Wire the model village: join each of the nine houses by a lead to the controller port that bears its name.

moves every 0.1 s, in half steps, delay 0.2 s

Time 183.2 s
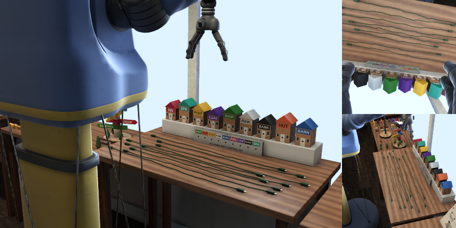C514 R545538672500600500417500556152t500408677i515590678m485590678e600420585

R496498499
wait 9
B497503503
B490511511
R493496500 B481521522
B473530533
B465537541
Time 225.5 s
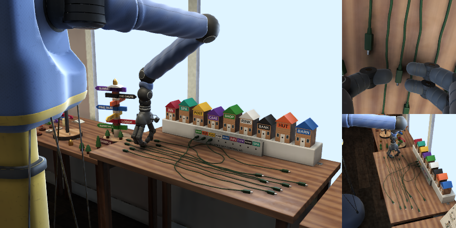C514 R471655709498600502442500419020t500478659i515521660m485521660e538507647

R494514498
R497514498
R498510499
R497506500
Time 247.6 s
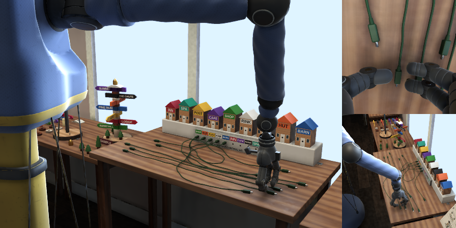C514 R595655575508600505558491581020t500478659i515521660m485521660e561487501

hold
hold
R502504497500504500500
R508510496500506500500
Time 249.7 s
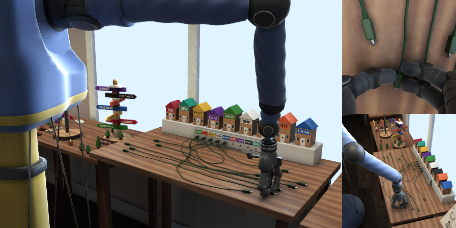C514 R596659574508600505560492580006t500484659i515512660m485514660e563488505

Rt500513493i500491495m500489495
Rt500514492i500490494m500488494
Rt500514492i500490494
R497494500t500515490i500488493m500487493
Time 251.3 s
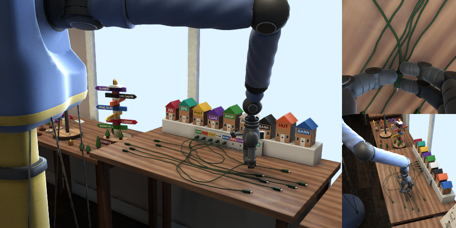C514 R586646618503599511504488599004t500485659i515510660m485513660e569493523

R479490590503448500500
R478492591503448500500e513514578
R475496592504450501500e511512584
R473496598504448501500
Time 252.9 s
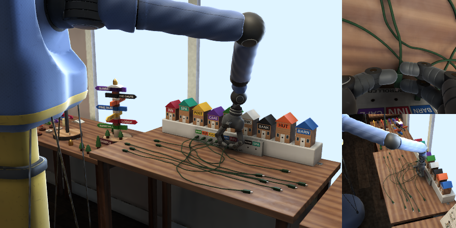C514 R575652684486598512419482556004t500485659i515510660m485513660e569506584

hold
hold
hold
hold
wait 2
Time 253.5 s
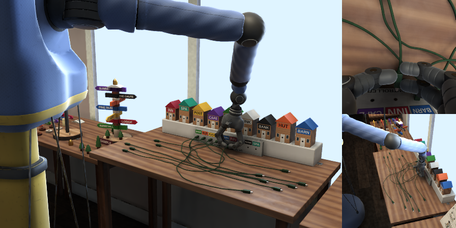C514 R575652684487598512419482556004t500485659i515510660m485513660e569506584

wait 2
R504496505500496500500
R507494510497494500500
R509494515
R509496515
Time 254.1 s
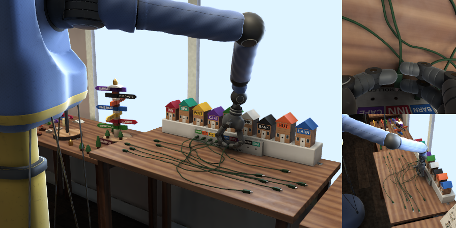C514 R576652686486598511418482555004t500485659i515510660m485513660e568506586

R509498512
R505496509
R507496510
R509496512
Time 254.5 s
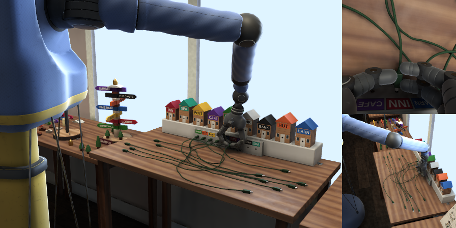C514 R578652688486598510418483555004t500485659i515510660m485513660e568507589

R509496515
R509494515
R507494510
hold
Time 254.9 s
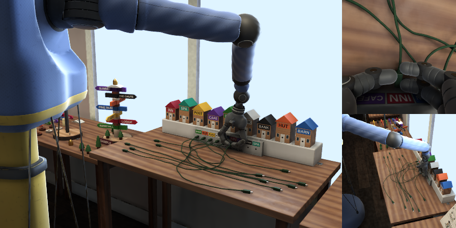C514 R580652690486598510418483555004t500486659i515510660m485513660e567507592

R505494506
hold
Rt500516490
R502494504t500511492i500492494m500490495
R499494502t500501498i500502498m500500499
R500494500t500493499i500509499m500507500
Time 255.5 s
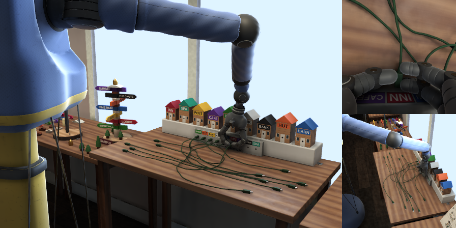C514 R580652690486599510418483555004t500486659i515511660m485513660e567508593

Rt500492500i500510500m500508500
Rt500492501m500507500
R494490498t500497501m500506501
R489474491i500501500
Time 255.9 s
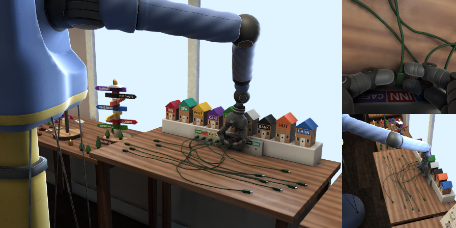C514 R580652691486598510418483555019t500478658i515520660m485519659e567507592

R483460479e507480478
R469454451500508500500m500499500e516476447
R459458426498516499500m500498500e516474417
R466470403498526496500
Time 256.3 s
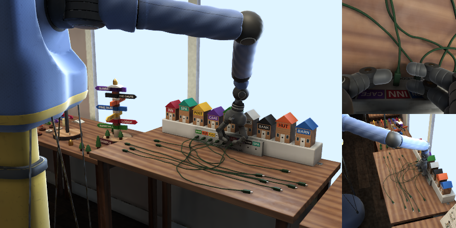C514 R577646686487599511419483556022t500478659i515521660m485523660e569503584

R484482397495534496500
R510494395495540496500m500499500
R533496404495542496500
R548500411492544497500
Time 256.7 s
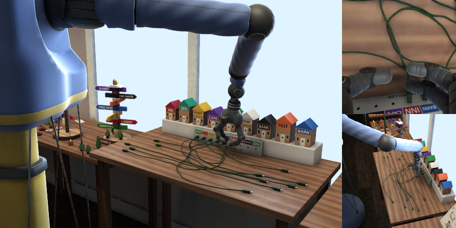C514 R574642665493599511434487574021t500478659i515521660m485521660e572500562

R553500417492544497500
R555498419492546497500
R555498421492548497500
R558498424492548497500
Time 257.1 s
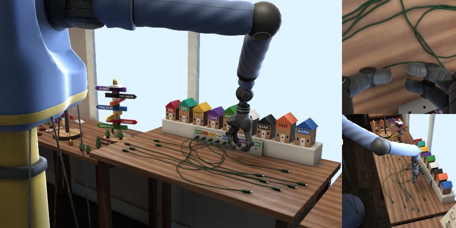C514 R585642646499600508462492592021t500478659i515521660m485521660e572498548

R558500424492546497500
R560500425491546498500
R563498425491546498500
R563500425491546498500
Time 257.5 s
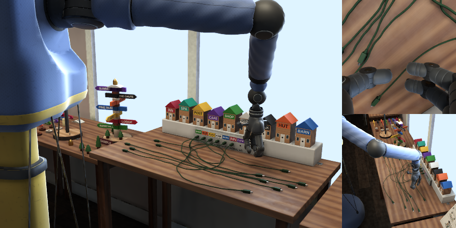C514 R599643630502600502497498600021t500478659i515521660m485521660e572497540

R562502422490546500500
R565502422492544501500
R568504421493542500500
R571508418493538500500e503502510
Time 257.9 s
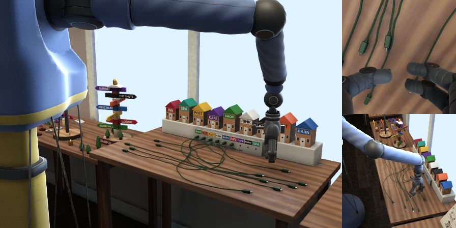C514 R613644613501600495530504595021t500478659i515521660m485521660e571497536

R569514420494534501500
R563522428496524502500
R549532439497512500500
R527532465
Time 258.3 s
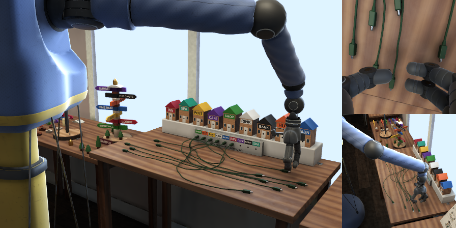C514 R628648597498600491553509585021t500478659i515521660m485521660e571497537

R512528481
R500514493
R497502498
hold
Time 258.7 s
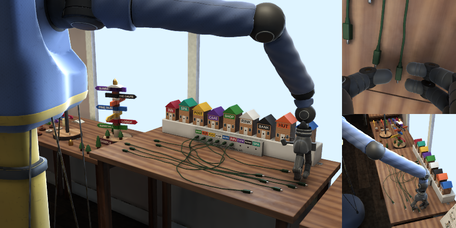C514 R633654592498600491554509584021t500478659i515521660m485521660e571500540

hold
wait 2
R497496500
hold
hold
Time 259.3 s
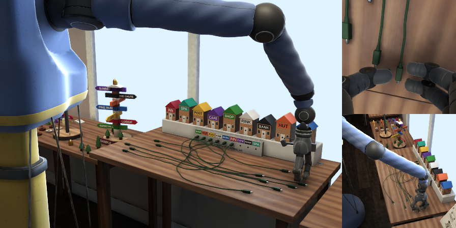C514 R633654592498600491554509584021t500478659i515521660m485521660e571500539

hold
R496502499500504500500
R494510501500508500500
R497516500
R498514499
R497510498
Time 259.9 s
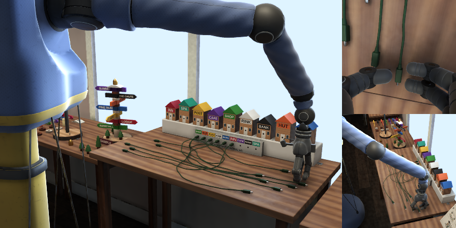C514 R632656592498600491556509582021t500478659i515521660m485521660e571501541

R497506498
hold
hold
hold
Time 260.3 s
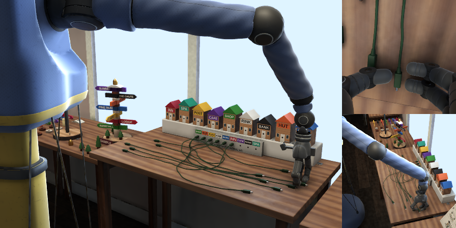C514 R632659592498600491556509582021t500478659i515521660m485521660e571502542

R497498498t500505500i500495500m500495500
hold
R498498499t500505500i500495500m500495500
R498498499501498498500t500504500i500495500m500495500
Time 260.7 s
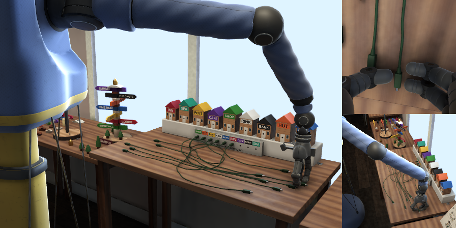C514 R632659592498600491556509582014t500481659i515518660m485517660e571502542

Ri500495500m500495500
Rt500504500i500495500m500495500
Rt500498500i500495500m500500499
Rt500500499i500499500m500499499
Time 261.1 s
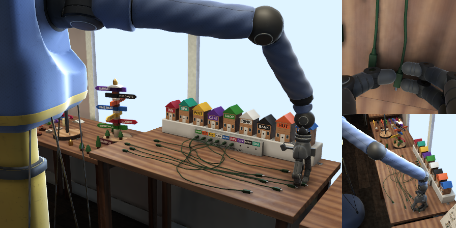C514 R633659592498600491556509583006t500484659i515512660m485513661e571502542

Rt500507496i500495497m500494497
Rt500514492i500491494m500488494
Rt500517490i500488492m500486492
R494494501i500488493
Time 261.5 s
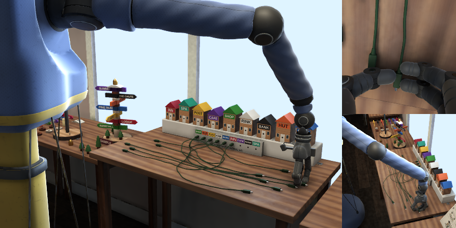C514 R633659592498600491556509583004t500485658i515511660m485512660e571502542

R486480512
R475464526m500485492
R460456552501488498500i500487493
R446458574504474498500
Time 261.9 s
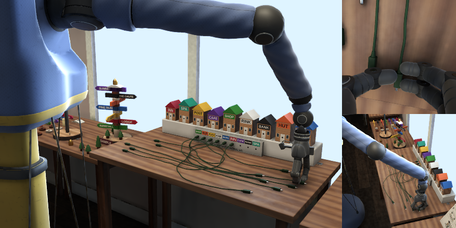C514 R630656595498600491556508583004t500485658i515511660m485513660e571501540

R440466585505460496500
R443474587507452498500
R446478587508448499500
R449480582508448499500e504496528
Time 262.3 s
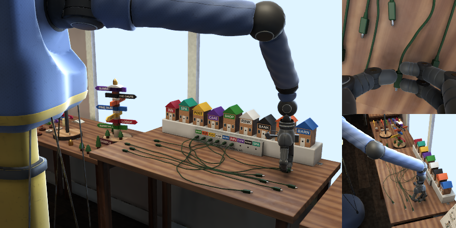C514 R619649612503600495532504595004t500485658i515510660m485513660e571499540

R451482581510446500500
R450482578509446502500
R447488573509446502500
R444490573510446503500
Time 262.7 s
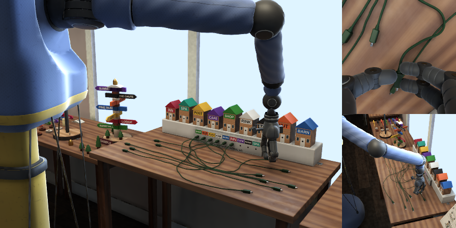C514 R608646630503600502492498600004t500485658i515510660m485513660e572498544

R439494569509446505500
R438496568509446505500
R436502570509446505500
R434504576508446506500e501508564
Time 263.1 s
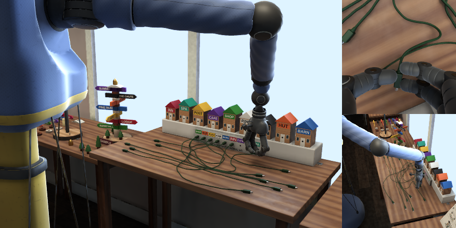C514 R596645645498600509453491588004t500485658i515510660m485513660e572499550

R438510584508448506500
R446514590506454505500
R463520585504466505500
R481520581502480504500
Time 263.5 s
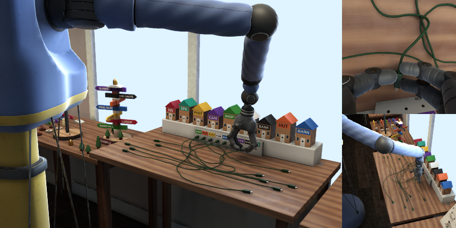C514 R583648663490599512424485564004t500485658i515510660m485513660e572501565

R499514560502492501500
R508506539
R508500516
hold
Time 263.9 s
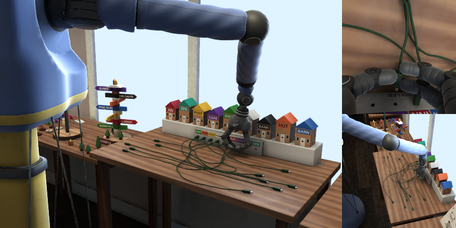C514 R582652676487599511419483556004t500485658i515510660m485513660e570504577

hold
hold
R497496500e497498513
R504496505501496498500
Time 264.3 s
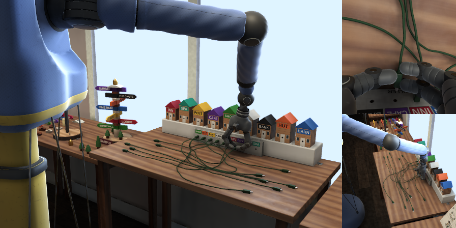C514 R583652678487599512419483556004t500485658i515510660m485513660e570505580

R509494512503494500500
R512494514
R510494513501500498500
R509494512
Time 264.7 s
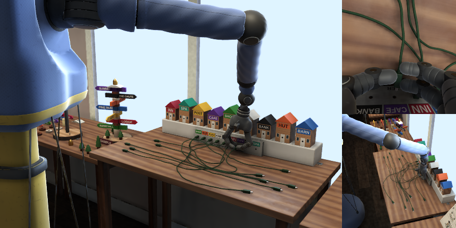C514 R585652680487598512418482554004t500485658i515510660m485513660e569504582

R507494510
R507496510
R506496512
R509494515
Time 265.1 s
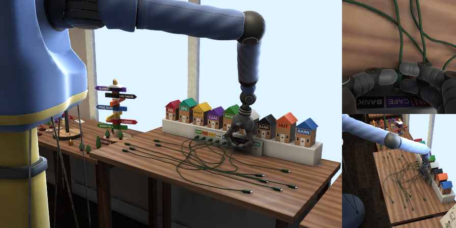C514 R587652682488598512418483554004t500485658i515510660m485513660e569505584

R511494516
hold
hold
hold
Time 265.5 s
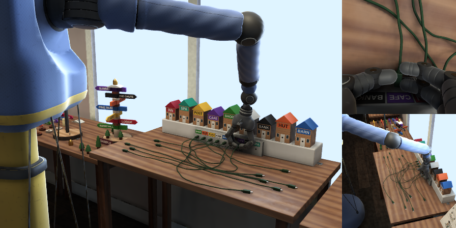C514 R588652684488598512418483554004t500485658i515510660m485513661e568506587

R501494506t500514491i500489493m500486492
R499494502t500506496i500497497m500495496
Rt500496500i500507500m500504499
Rt500493501i500510500m500508499
Rt500492501i500511501m500508500
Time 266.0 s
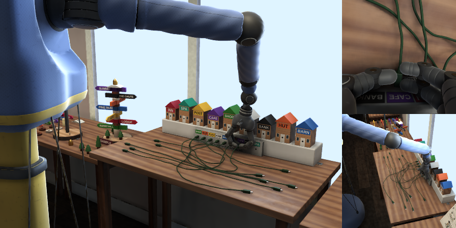C514 R588652684488598513418483554005t500485658i515512659m485514660e569506586

R496492499i500506501m500508501
R489474491t500498500i500502500m500506501
R479456479
R457452454500494500500m500499500
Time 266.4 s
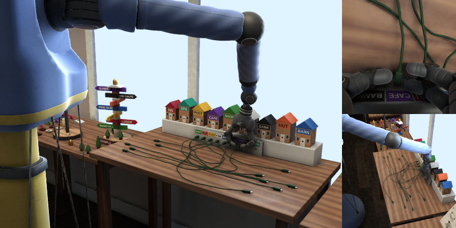C514 R588651684488598513418483554021t500477659i515521660m485521660e569505586

R428458437498488499500t500501500
R402472447498478499500e507482455
R385486472498470499500e502486491
R379496500497462498500m500499500
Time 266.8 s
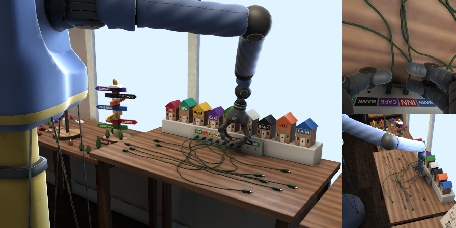C514 R574642674488599512413484547021t500478659i515521660m485522660e572499571

R380498521497460498500
R380500531497458498500
R383500534498456496500e488506579
R388498538498454496500e484504583
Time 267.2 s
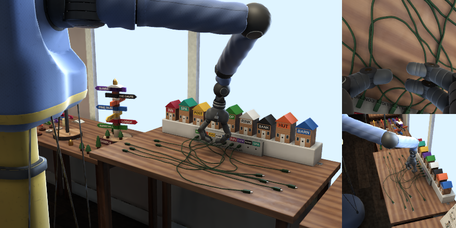C514 R549642676488599507403487520020t500478659i515521660m485521660e571499579

R390496539500454497500e481502584
R391498540500454497500
R391500540501452496500
R392500543501452496500
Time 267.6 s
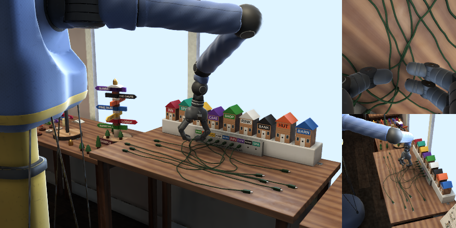C514 R525642684490599502401490486020t500478659i515521660m485521660e567499597

R392500543501454496500e464506593
R393500544502454494500e459504597
R392500543504454495500e454504596
R390502542502456497500e450504595
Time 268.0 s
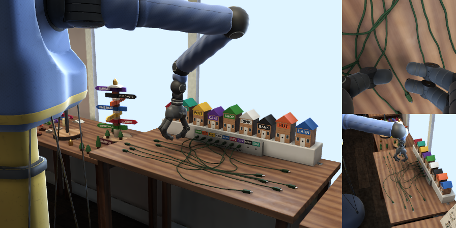C514 R503643694493600500412494452020t500478659i515521660m485521660e559500617

R390500544502458497500
R388502548502458497500
R385506548504460498500
R385510548504464498500e429512589
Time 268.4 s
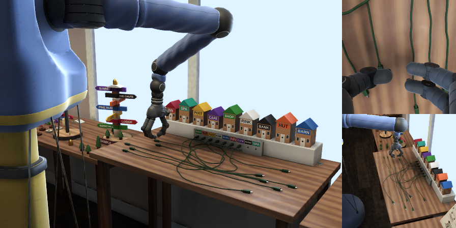C514 R479644704496600500432497427020t500478659i515521660m485521660e546501638

R387516545504470498500
R401522540503482500500
R420530532502492501500
R451532521
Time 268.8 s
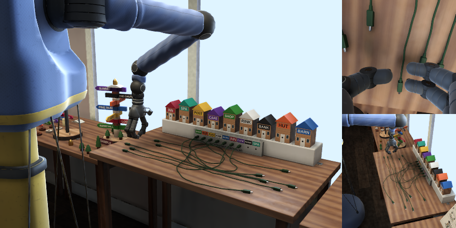C514 R456648714497600501450500414020t500478659i515521660m485521660e531505656

R474530508
R489518501
hold
R500496500501500498500
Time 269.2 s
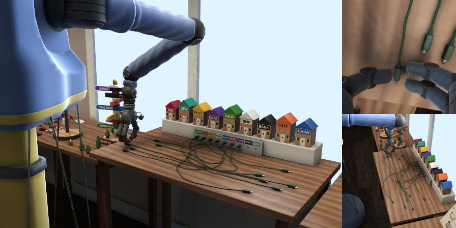C514 R449655717497600501450499413020t500478659i515521660m485521660e524511660

hold
R498498499
R498506499500504500500
R500516500500508500500e497510500
